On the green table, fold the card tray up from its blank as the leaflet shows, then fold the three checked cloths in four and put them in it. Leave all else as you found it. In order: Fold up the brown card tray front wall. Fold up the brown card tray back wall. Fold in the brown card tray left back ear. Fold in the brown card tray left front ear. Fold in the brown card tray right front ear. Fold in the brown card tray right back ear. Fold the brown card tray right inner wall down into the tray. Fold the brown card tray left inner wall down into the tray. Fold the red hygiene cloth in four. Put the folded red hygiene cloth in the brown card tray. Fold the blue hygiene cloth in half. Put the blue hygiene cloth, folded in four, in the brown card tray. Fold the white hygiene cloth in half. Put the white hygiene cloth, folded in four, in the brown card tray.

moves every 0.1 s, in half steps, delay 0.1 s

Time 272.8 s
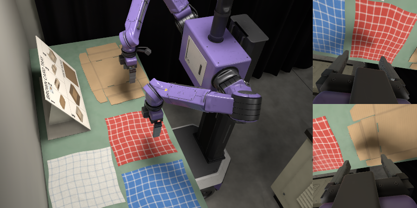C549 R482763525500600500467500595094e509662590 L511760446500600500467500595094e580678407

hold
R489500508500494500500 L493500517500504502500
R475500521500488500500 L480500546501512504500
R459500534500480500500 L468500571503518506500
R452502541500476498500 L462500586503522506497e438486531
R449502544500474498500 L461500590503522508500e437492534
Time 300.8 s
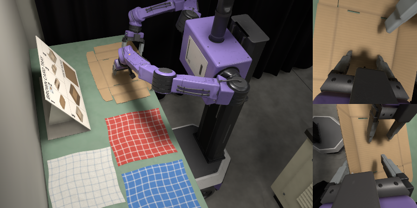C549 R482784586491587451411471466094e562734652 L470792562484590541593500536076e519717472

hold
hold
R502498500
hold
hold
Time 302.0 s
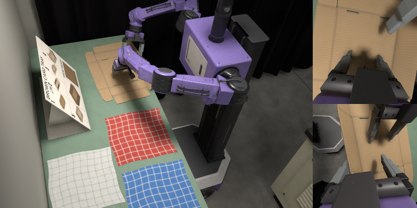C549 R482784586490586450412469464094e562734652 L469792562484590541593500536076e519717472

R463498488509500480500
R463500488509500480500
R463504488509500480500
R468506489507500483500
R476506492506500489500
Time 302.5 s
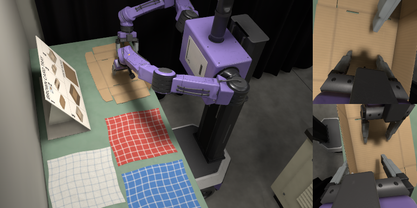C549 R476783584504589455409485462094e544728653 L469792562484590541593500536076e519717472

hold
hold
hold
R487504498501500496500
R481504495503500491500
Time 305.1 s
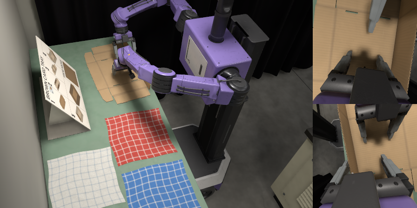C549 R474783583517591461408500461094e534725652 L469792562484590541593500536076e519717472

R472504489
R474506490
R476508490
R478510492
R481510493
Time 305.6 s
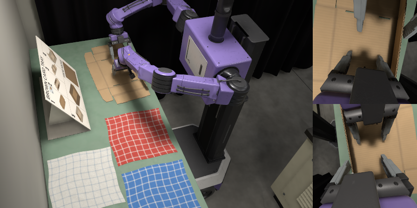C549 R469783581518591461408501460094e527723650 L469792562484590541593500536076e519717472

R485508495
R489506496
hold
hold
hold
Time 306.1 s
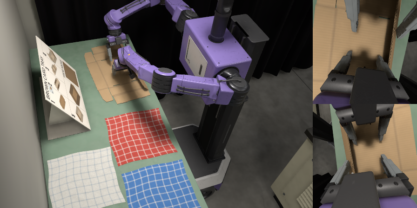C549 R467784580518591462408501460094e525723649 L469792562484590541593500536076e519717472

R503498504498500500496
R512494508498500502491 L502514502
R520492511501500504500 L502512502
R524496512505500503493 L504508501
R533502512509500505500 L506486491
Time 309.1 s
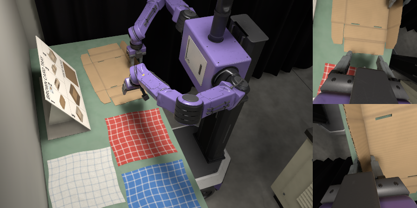C549 R489792575500600499409499459031e526723649 L487773510485590541593500536076e539699420

R487500494
R489500496500500500495
R491498495
R495500497500500500495
hold
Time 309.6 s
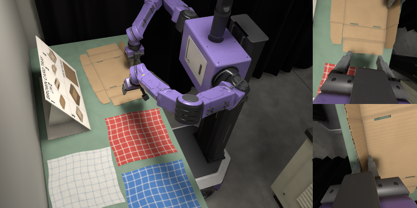C549 R486791573500600500410500457021e522722648 L487773510485590541593500536076e539699420

R500500500500500500495
R500500500
R500500500500500498497
hold
R500500500500500500497
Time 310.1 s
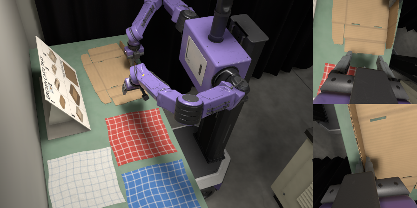C549 R486791573500600500410500457009e522722648 L487773510485590541593500536076e539699420

R500500500500500500500
hold
R502500500500502500500
R503502495500508500500
R506502489500516500500
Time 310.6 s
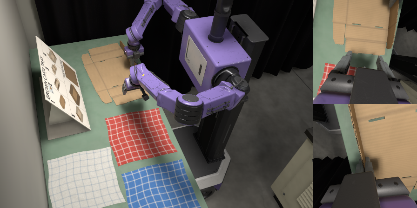C549 R486791573500600500410500457007e522722648 L487773510485590541593500536076e539699420

R509502484500524498500
R511502482500526498500
R511502482500526498500
R511502480500526500500
R509502480500528500500
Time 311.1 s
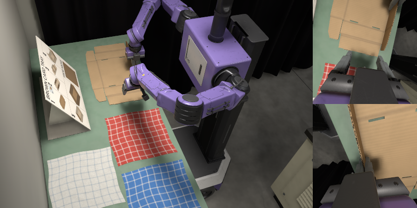C549 R488791570500600500404500473007e519722646 L487773509485590541593500536076e539699420

R509502480500528500500
R509502480500530498500
R509502480500530498500
R506500479500530498500
R504500479500530500500
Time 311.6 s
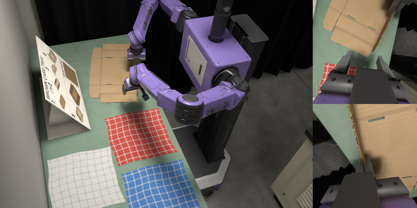C549 R490791566500600500400500494007e515721644 L487773510485590541593500536076e539699420

R504500477500532500500
R504500479500534500500
R506500479500534498500
R506500479500536498500
R506500479500536500500
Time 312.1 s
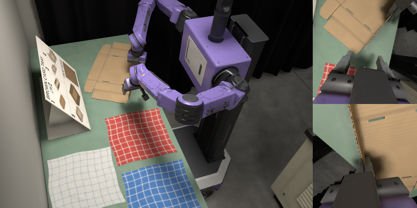C549 R491791561500600500402500519007e510719641 L487773510485590541593500536076e539699420

R505502481500538500500
R503502481500538500500
R501500482500540498500e481500485
R497500480500540500500
R494500479500540500500
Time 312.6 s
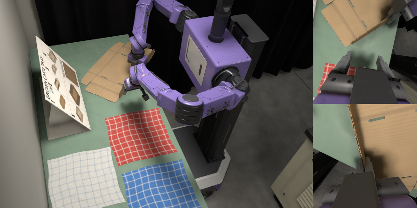C549 R492791557500600500412500547007e505718637 L487773510485590541593500536076e539699420

R488500478500542500500
R482500479498544498500
R476500480498544498500
R474500480498544500500
R470500481500544500500
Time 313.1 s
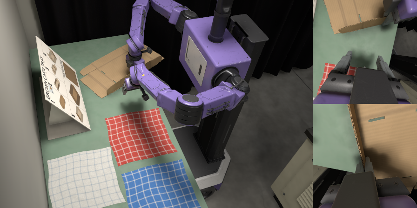C549 R488791552501600500431500572007e501717633 L487773509485590541593500536076e539699420

R466500482500546500500
R465500484500546500500e482498481
R463500486498546500500
R464500490498546500500
R462500492498546500500
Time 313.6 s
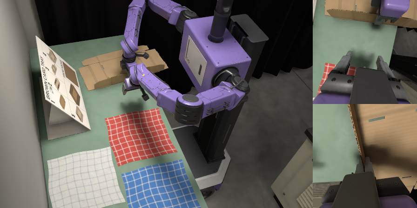C549 R481791548501600500460500592007e496715628 L487773509485590541593500536076e539699420

R460500495500546500500
R461500497500546500500
R462500501500546500500
R462500503500546500500e495500493
R462500505500544500500e498500498
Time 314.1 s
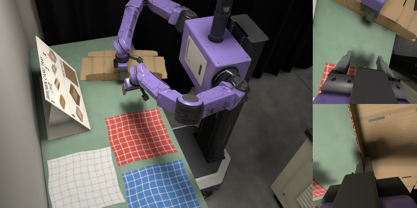C549 R472791548501600500494500600007e494713625 L487773509485590541593500536076e539699420

R463500507500542500500e498502498
R463500511498542502500
R466500512498542502500
R466500514500542502500
R466500514500542500500
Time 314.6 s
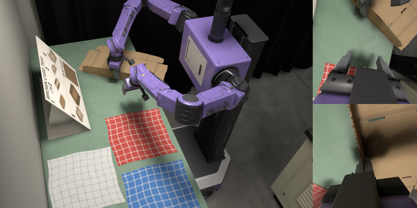C549 R464791549500600500526500597007e494713625 L487773510485590541593500536076e539699420

R468500514500540500500
R468500516500538502500
R471500517500536502500
R471500519500536502500
R473500519500536502500e506504509
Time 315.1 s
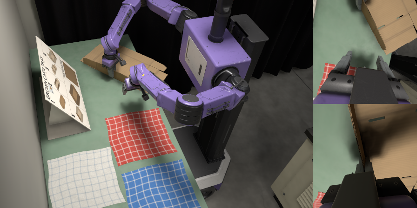C549 R457791553501600500553500585007e494712624 L487773510485590541593500536076e539699420

R475500519500534502500
R475500519500532502500
R477502520500532500500
R477500520500530500500
R481500520500530502500
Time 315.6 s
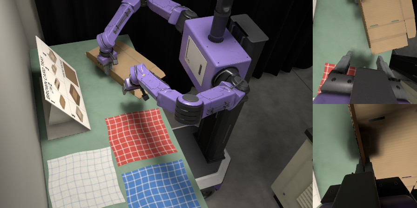C549 R452791557501600500573500568007e494712625 L487773510485590541593500536076e539699420

R481500520500530502500
R483500519500528502500
R483500519500528502500
R485500519500526502500
R485500519500526502500
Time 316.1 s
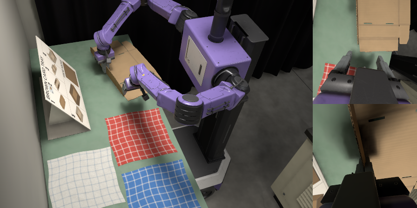C549 R448791561500600500586500551007e495712626 L487773510485590541593500536076e539699420

R487500519500526500500
R487500519500526500500e505506507
R489500518500524500500
R492500514500516502500
hold
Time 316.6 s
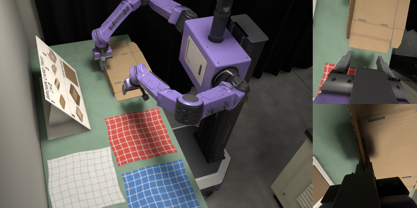C549 R445791565500600500594500534007e496712628 L487773510485590541593500536076e539699420

hold
hold
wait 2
L494500525500500500495
L487502553500500500489
L482504580498502500500
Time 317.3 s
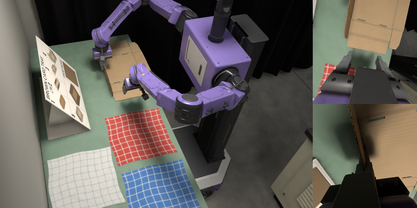C549 R445791566500600500595500532007e496712628 L486773511485590541593500536065e538699420

L478508593498502500492e449504578
L476512604
L473518610500502500491
L470524615
L468530619500502502492e459534611
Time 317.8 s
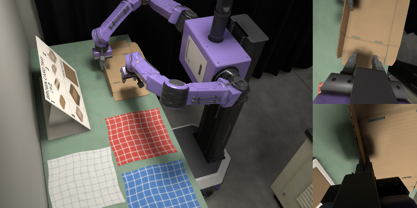C549 R445791566500600500595500532007e496712628 L481776533486591540594500534048e527700438

L468532615500502502500e466544608
L469534609
L470538595
L474544582500500502500
L478548569
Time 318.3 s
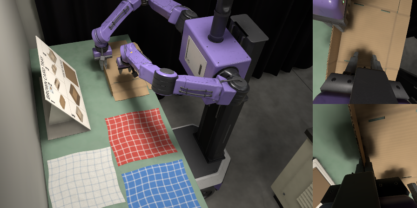C549 R445791566500600499595500532007e496712628 L474784556487591540594500533040e520709462

L481548556
L488538537
L493524517
L497512505
L500508500
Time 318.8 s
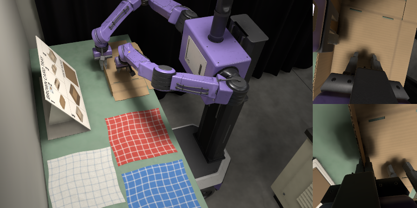C549 R445791566500600499595500532007e496712628 L471792565486591540594500533040e520717475

L500508498
L500510498
L500512498
L500514498
hold
hold
